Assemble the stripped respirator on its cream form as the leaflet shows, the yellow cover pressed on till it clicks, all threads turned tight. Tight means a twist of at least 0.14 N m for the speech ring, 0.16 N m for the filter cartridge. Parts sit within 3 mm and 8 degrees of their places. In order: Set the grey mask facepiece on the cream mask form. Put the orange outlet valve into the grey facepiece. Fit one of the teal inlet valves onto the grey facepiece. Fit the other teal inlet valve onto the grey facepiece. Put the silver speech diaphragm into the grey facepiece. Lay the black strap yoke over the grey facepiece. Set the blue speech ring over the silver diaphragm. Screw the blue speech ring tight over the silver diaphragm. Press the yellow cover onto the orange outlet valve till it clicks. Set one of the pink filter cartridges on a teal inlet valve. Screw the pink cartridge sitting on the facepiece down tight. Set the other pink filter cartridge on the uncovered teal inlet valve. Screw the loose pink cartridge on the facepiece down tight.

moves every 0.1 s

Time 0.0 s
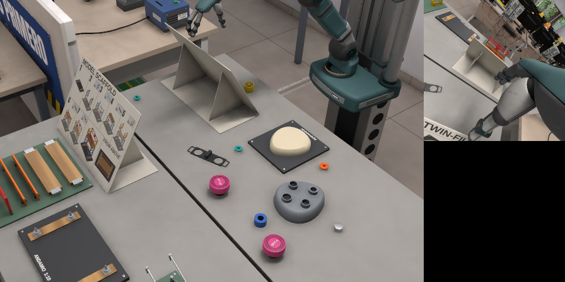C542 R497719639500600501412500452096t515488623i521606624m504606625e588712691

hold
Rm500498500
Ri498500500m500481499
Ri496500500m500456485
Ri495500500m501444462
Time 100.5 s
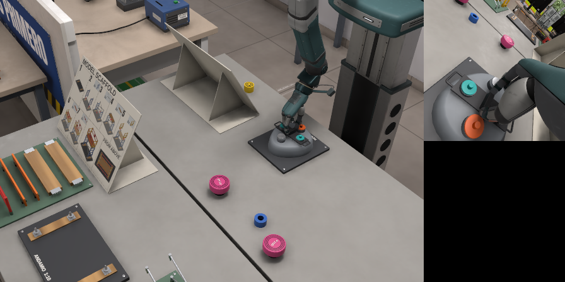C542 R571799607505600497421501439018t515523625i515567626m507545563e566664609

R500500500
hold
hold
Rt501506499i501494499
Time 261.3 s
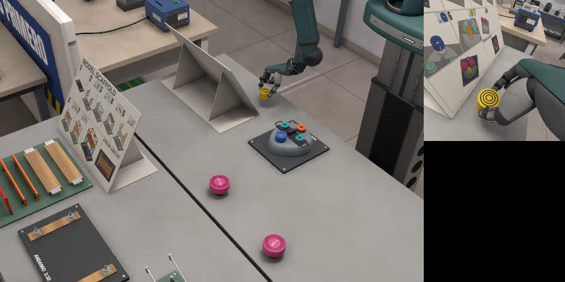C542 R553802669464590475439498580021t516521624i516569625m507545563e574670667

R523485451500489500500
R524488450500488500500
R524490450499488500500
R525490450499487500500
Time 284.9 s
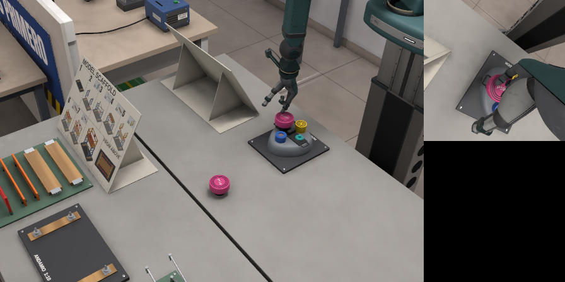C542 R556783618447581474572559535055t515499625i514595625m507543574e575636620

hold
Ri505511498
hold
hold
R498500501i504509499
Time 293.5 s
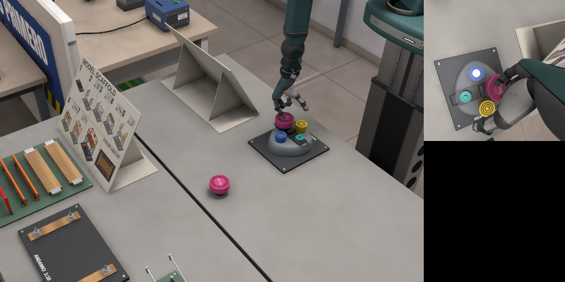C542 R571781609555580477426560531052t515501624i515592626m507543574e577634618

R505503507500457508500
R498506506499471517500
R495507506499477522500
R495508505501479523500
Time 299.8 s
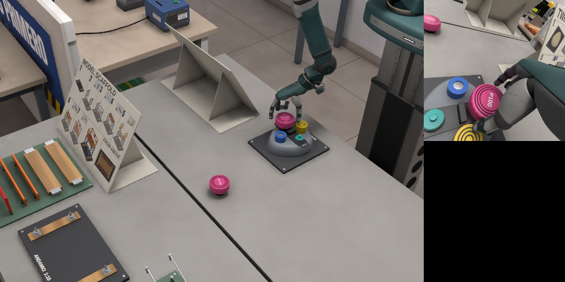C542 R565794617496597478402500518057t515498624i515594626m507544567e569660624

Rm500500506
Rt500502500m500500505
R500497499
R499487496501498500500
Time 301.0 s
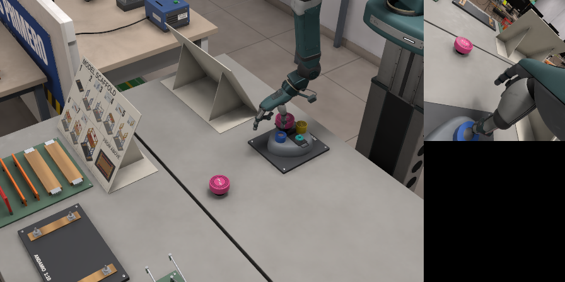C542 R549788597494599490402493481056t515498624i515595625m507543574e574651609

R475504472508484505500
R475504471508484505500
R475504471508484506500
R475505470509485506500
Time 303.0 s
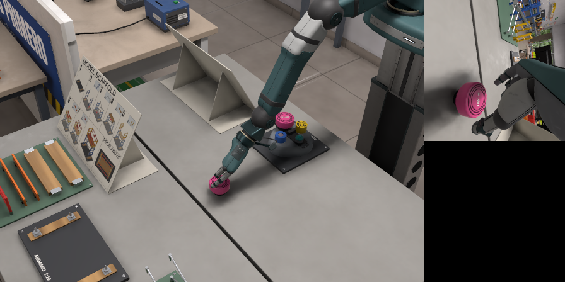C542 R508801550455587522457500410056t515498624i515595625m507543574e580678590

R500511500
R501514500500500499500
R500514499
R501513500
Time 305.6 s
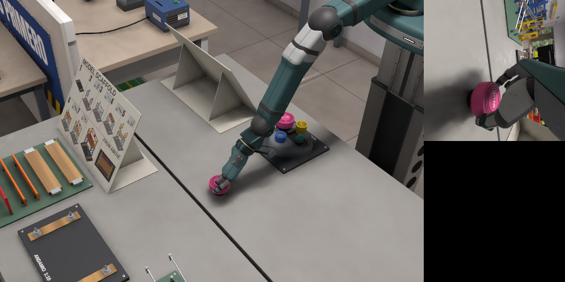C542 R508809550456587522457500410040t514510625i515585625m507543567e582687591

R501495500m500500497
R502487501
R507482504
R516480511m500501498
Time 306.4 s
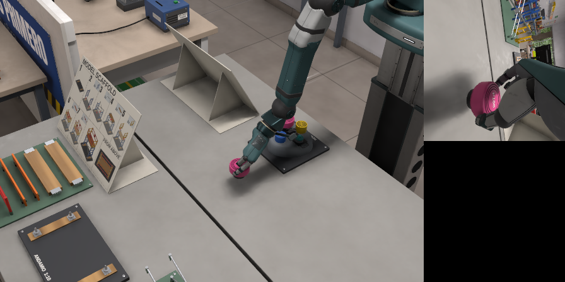C542 R527799562456587522456500410040t515510625i515585625m507544563e580668590

R541484528500501500500
R541483529
R542485529500501500500
R542487529
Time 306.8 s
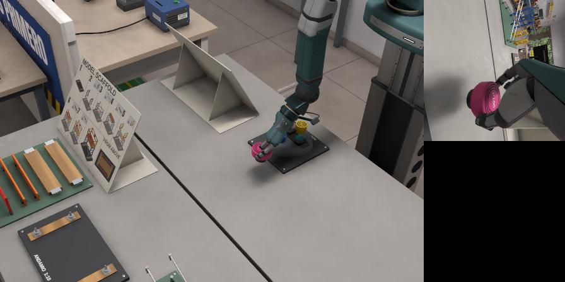C542 R545792574456587521455499411040t515510625i515585625m507544563e580657591

R543488530500502500500
R543488530
R542487530
R540485530501502500500
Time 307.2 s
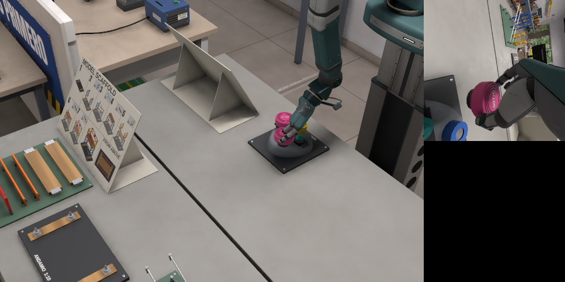C542 R564785587456587522453499412040t515510625i515585625m507544563e580652592

R536486529
R531491527501502500500
R524500521
R516510514501501500500
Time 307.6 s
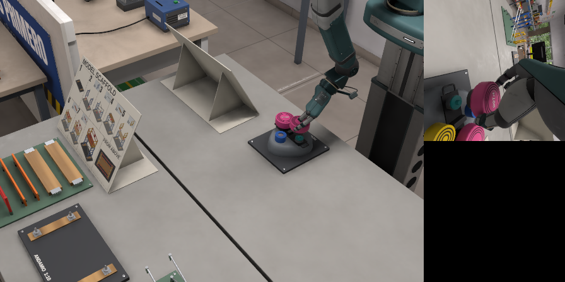C542 R577783597457587524451499413040t515510625i515585625m507544563e579654594

R508512508
hold
R500502501
hold
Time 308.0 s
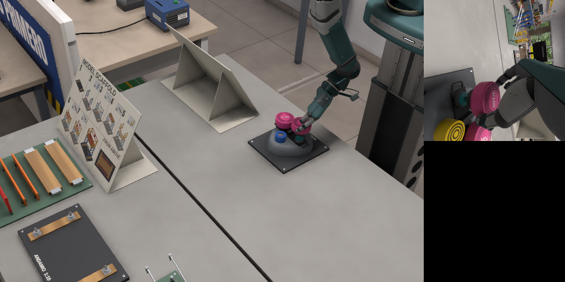C542 R578786598457587524451500413040t515510625i515585625m507544563e578658595

hold
R500505501500500499500
R500510502501501499500
R499512501
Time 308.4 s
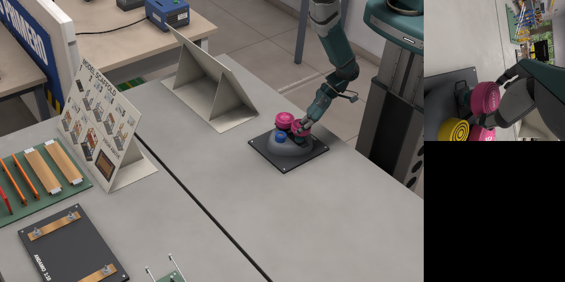C542 R578789599458587525450501413040t515510625i515585625m507544563e578660595

R500512500
R501512500500500500500
R500510500500501499500
R499505500498503497500
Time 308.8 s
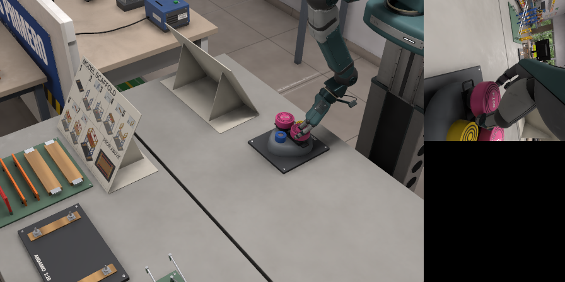C542 R578793599459588525449501414040t515510625i515585625m507544563e577665595

R499501500497506496500
R499500500496507495500
R498500500496507494500
R498500500496507494500
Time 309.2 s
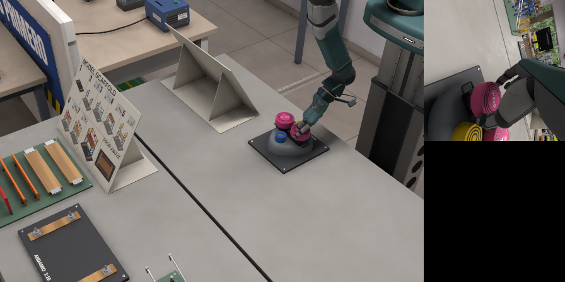C542 R578793599469592523441500419040t514510625i515585625m507544563e577663596

R499500501496508495500t503516498
R498500501496508495500
R498500501496507495500
R499501501496507495500
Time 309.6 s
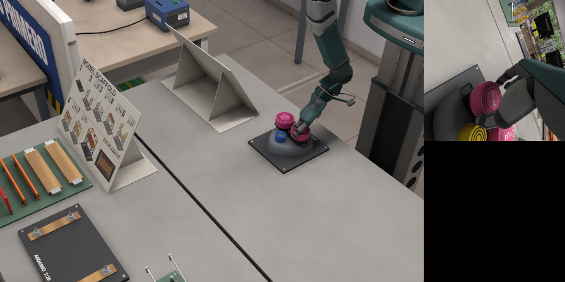C542 R578793599477595521433500425040t515510624i515585625m507544563e576660597

R499501500496507496500
R499500500496508496500
R499500501496508496500
R499500501494510495500
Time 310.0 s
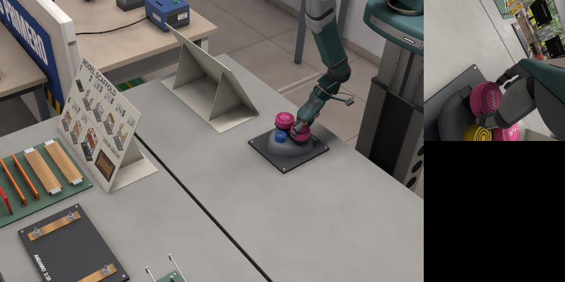C542 R578793599486598517424500435040t515510624i515585625m507544563e576659599

R498500501493513494500
R498501502492515494500
R499501502492515494500
R499500501492514495500
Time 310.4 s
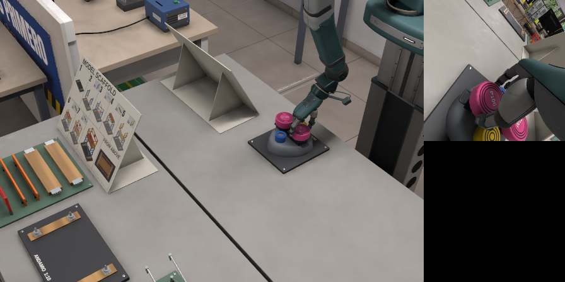C542 R577793599496600508413501451040t515510624i515585625m507544563e575657601

R499500501492514496500
R500501501495509498500
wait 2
Rt501512499i501487499
Rt500504500i500496500
R500500500t500499500i500501500
Rt500497500i500503500
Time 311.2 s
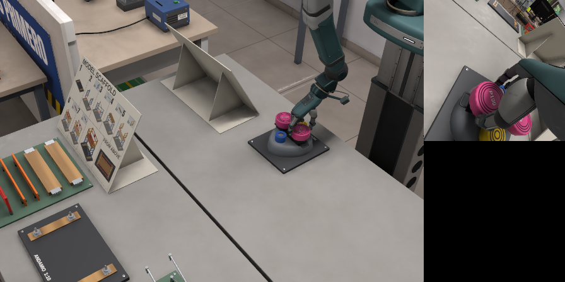C542 R577793599500600500407500462042t515508624i515587625m507544563e575657602

Rt500495500i500505500
R500500500500500500500t500489500i500509500m500499505
Rt500492500i500506500m500500506
Rm500500506
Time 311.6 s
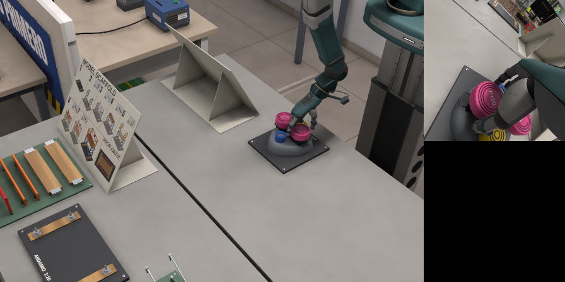C542 R577793599500600500407500462055t515499624i515595625m507544568e575657602

Rm500500506
R500499500m500499505
R500497500
R500491500
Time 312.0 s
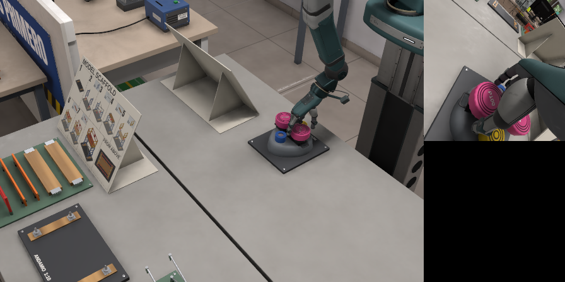C542 R577792599500600500407500462055t515499624i515594625m507543573e575657602

R500486500501500499500
R502487500504497495500m499500501
R504490500507494491500
R507491500510491486500
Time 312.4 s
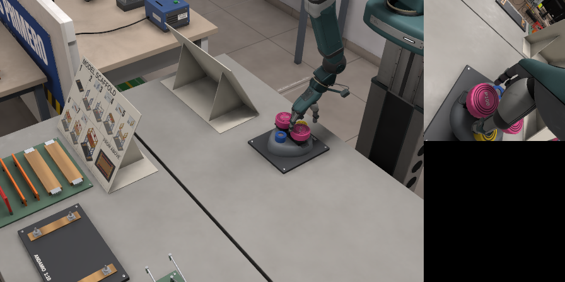C542 R579787600510599508410512457055t515499624i515595625m506543574e577648602

R509491501513488482500
R509491501514486479500
R510491500514485478500
R510491500512484478500
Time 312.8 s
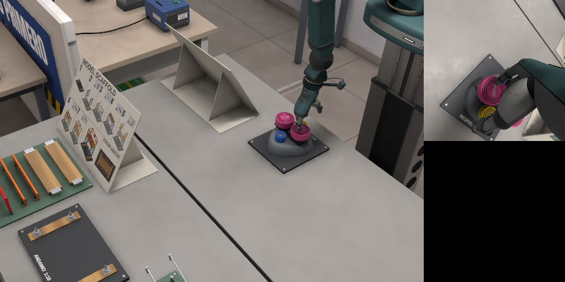C542 R584783601534588533430547446055t515499624i515595625m506543574e581636602

R509492500510486480500
R505497500506492488500
R501502500502497496500
R500505500
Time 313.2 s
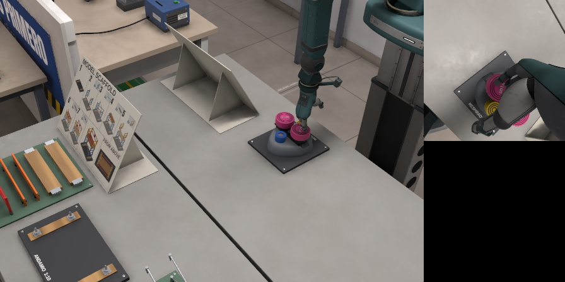C542 R587782601542580543444560443055t515499624i515595625m506543574e582634600

R501506500
R501504500
hold
R501503501
Ri501504499
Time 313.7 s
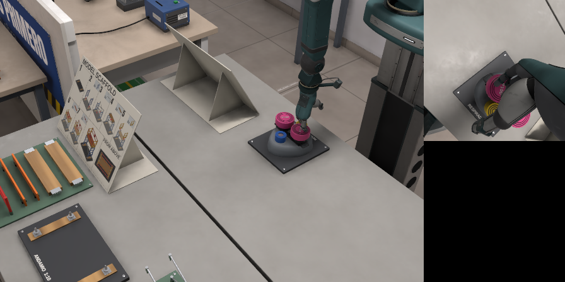C542 R586783601542580543444560443053t515499624i515591626m506543574e582635600

R501503500501504499500
R500503495501522498500i501505499
R499502490501542499500i501506500
R496502487500551500500i501508499
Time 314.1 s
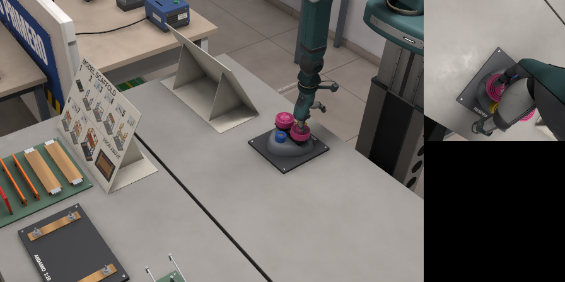C542 R587783599551580532433560457053t515499624i515589625m506543574e582636600

R493502487500553500500i500509499
R490502488500554500500i500510499
R488502490500554499500i500511499
R487502493500554499500i500512498
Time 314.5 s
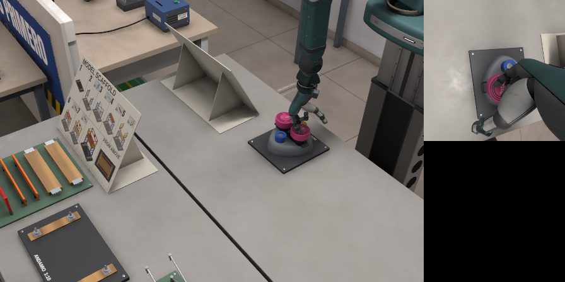C542 R583783592557580480425560527053t515499624i515590626m506543574e582636600

R486503496500554500500
R485503499500554500500i501513497
R485503502500554499500
R486503505500554499500i501514497
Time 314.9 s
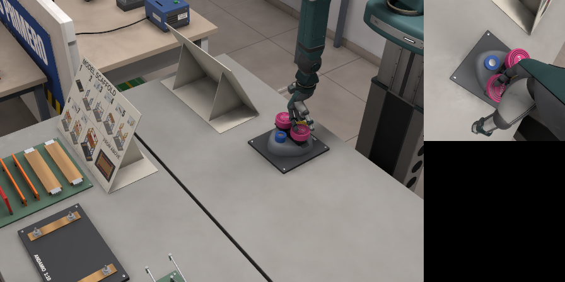C542 R577783590530580448461560570054t515499624i515591626m506543574e581636601

R487503507500554500500
R489503509500554500500
R491504511500553500500i501513497
R494504513500553500500
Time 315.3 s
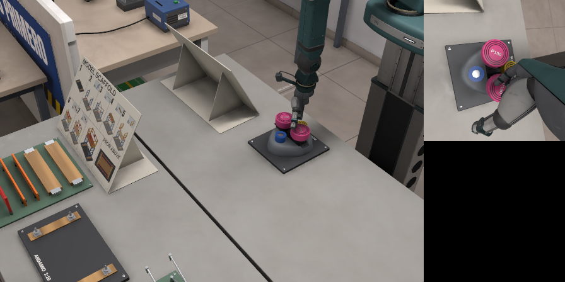C542 R569783593477580445531560574054t515499624i515593625m506543574e581636602

R496504514500550500500i501514497
R498503509500532500500
hold
Ri501513498
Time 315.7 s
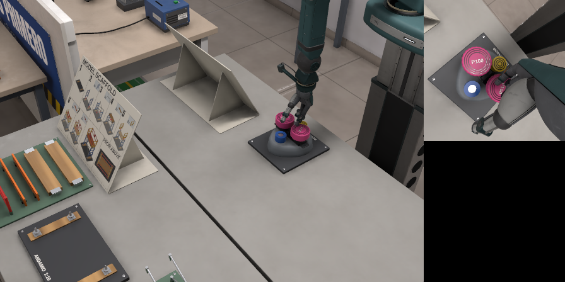C542 R568783598455581462562559551056t515499624i515596625m506543574e581635602

R499504500i501511498
R499504500
R499500500
R499496499499496502500i502510498
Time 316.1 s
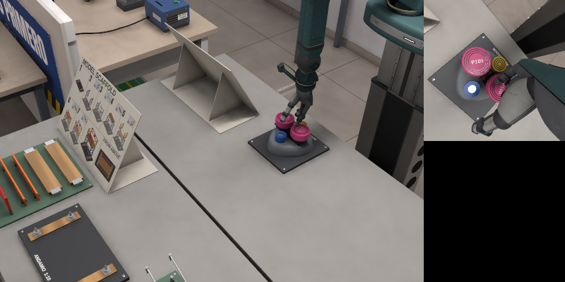C542 R568782598455581462562559552057t515499624i515599625m506543574e581635602

R501496494499476501500
R503498489499454501500i501500500
R506499486499443501500i499491501
R509500487500441500500i499490502
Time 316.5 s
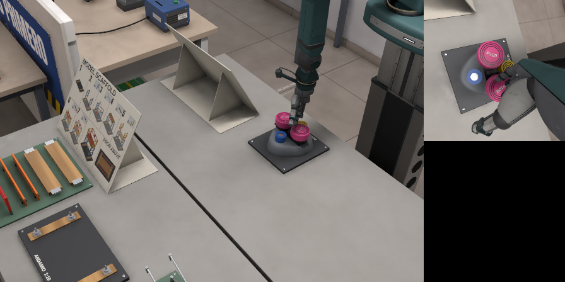C542 R569781594477580445532560574060t515499624i516604624m506543574e582634602

R511500489500442500500
R513500492500442500500i500497501
R515500496500441500500
R516500499500441500500
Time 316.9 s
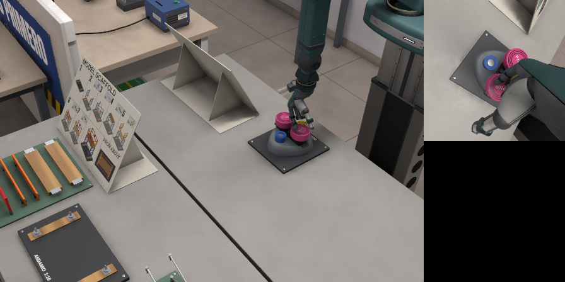C542 R578781590535580451455560566055t515499624i516595626m506543574e582634601

R515500502500441500500
R514500505500442500500
R513500509500442500500
R511500512500442500500
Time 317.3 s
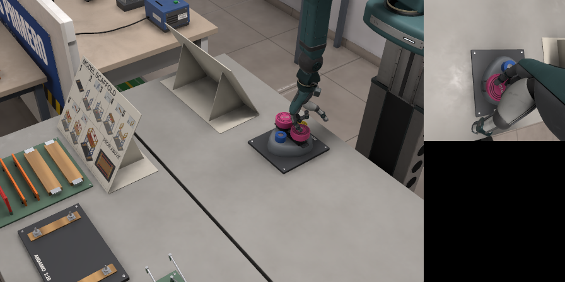C542 R585781593560580496421561506055t515499624i516595626m506543574e583634601

R508499514500442500500
R506499515500442500500
R502500515500442500500
R498500515500443500500
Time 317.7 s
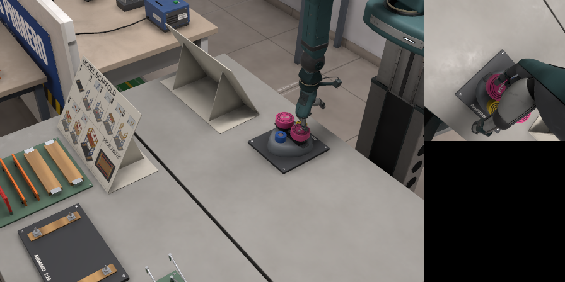C542 R587781602541580544445560442055t515499624i516595626m506543574e583634600

R495500515500443499500
R492500513500443499500
R489500511500443500500
R487500509500443500500
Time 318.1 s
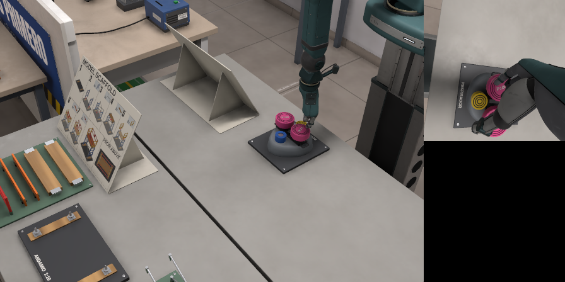C542 R582781608494580560509560421055t515499624i516595626m506543574e582634601

R486500505500444500500
R485500502500444500500
R485500499500443500500
R485501496500443500500
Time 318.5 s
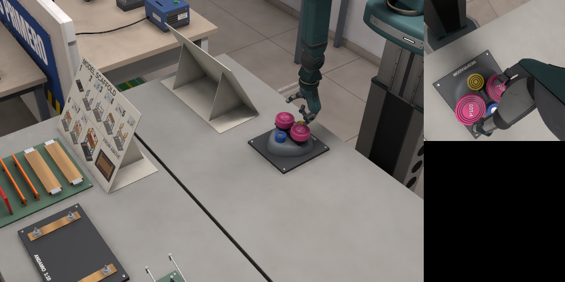C542 R574781608450580534566560455055t515499624i516595626m506543574e582634602

R486502493500443500500
R488503491500447500500
R494505493500467500500
R499507498500488500500
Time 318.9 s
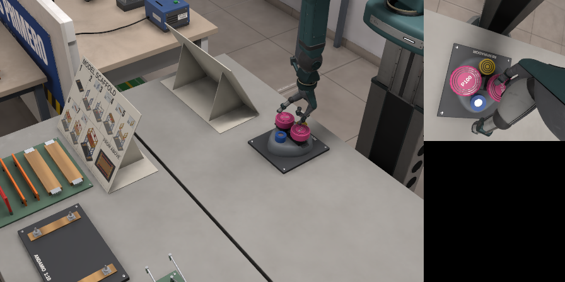C542 R568783603441580493580560510055t515499624i516595626m506543574e581635603

R500505500
Ri500502499
Ri500504499
Ri500505499
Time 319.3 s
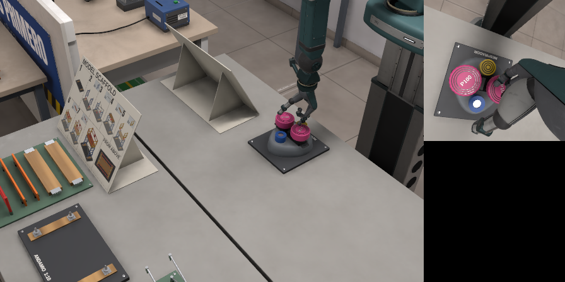C542 R569783603441581492580559512053t515499624i515591626m506543574e581636602

Ri500506499
R499502500500503501500i500507499
R502502502500513501500i500507499
R504501504500523500500i500508499
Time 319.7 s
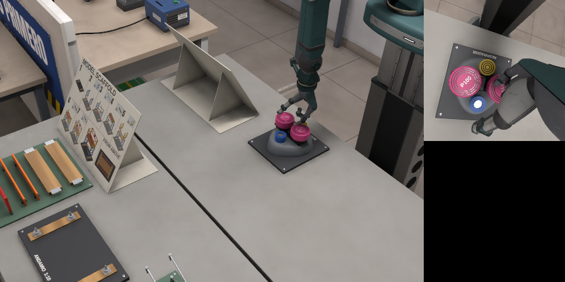C542 R569783604441581497580559505053t515499624i515590626m506543574e581636602

R506502505500528501500i500509499
R506502505500532501500i500509499
R510502505500542501500i500510498
R513502505500552501500i500511498
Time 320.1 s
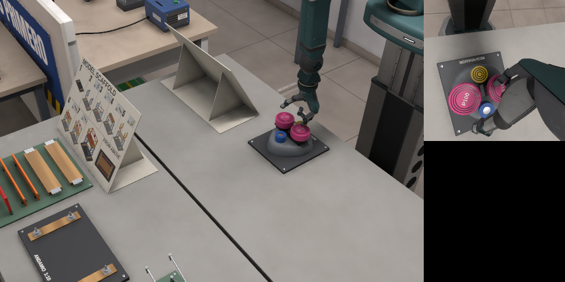C542 R572783607446580526573560466053t515499624i516591626m506543574e581636602

R515503503500557501500i499511498
R515503500500558500500i499512498
R515503496500558500500
R513503493500558500500i500513498
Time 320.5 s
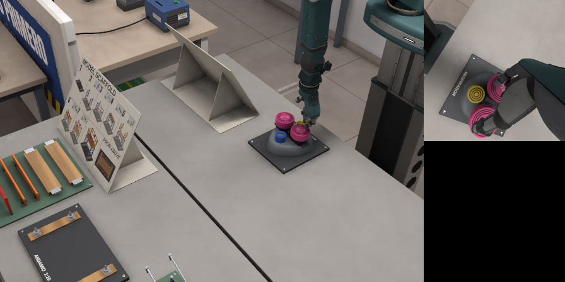C542 R580783609484580558522560423054t515499624i515592626m506543574e582636601

R511503490500558500500
R509503488500558501500i499513497
R506504486500558500500i499514496
R502504485500559500500
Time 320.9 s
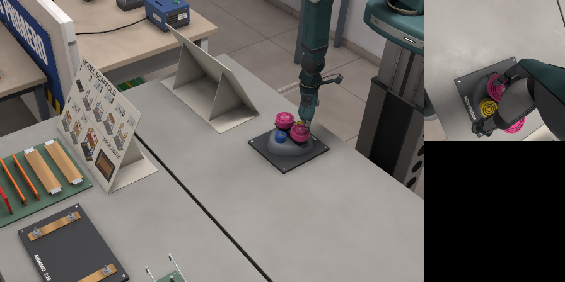C542 R587783603534580550456560434054t515499624i516592626m506543574e582636600

R498504485500559500500
R495503485500559500500i498514497
R492503486500559499500
R490504488500560499500i497514496
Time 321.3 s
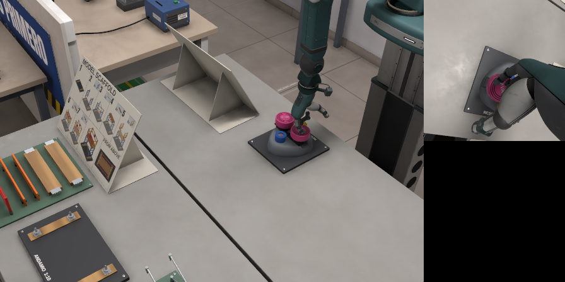C542 R586783595559580506420560492055t515499624i517594626m506543574e582636600

R488504491500561499500i496514496
R487504494500560499500
R486504498500560498500
R486504501501560498500
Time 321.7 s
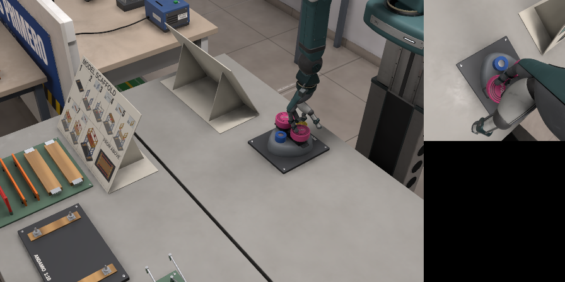C542 R579783590541580457443560557055t515499624i515595625m506543574e581636601

R486504504501560498500i497512497
R487505507500560498500
R490505510500561499500
R492505513500561499500
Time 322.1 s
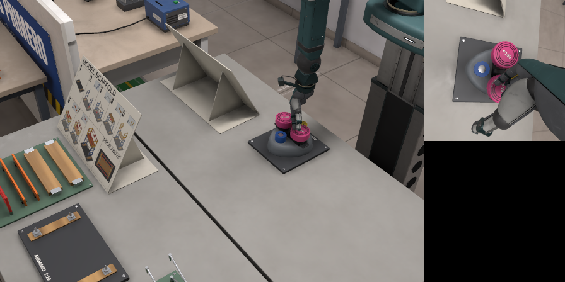C542 R571783592492580440509560579055t515499624i514594625m506543574e581636602

R495505515500560499500i499512497
R498504515500555499500i499515496
R501503510500535499500
Ri500517496
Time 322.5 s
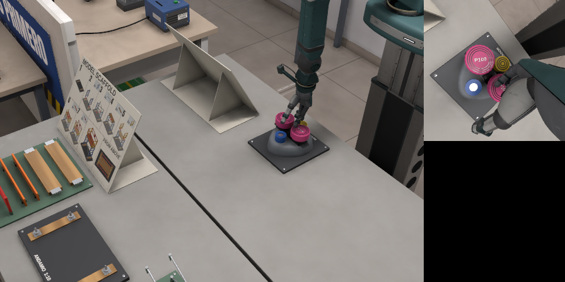C542 R567784598455580460560560553053t515499624i513591626m506543574e581636602

R501503502500503499500i501518496
hold
Ri502518495
R502503502t500502500i502510498
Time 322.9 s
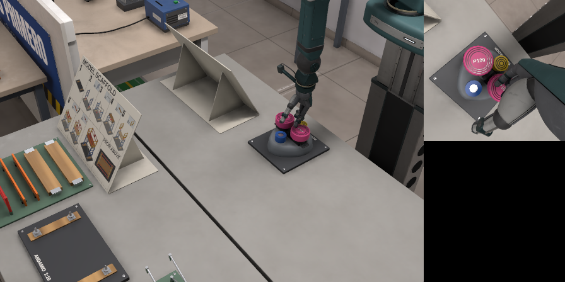C542 R567784598454580462561560552054t515499624i513592626m506543574e581636602

R502499502t500507501i502498501m501500499
R502494500500497500500t500502500i501501500m500501500
R502493494500477500500
R502495488500455500500i500500499
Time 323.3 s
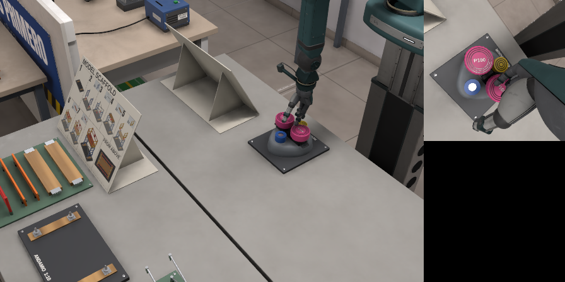C542 R568782597457580458558560556051t515503625i515593626m506543574e581634603

R504498486499446500500i500499500
R507499487499444500500
R511499489499444500500
R513500492499444500500
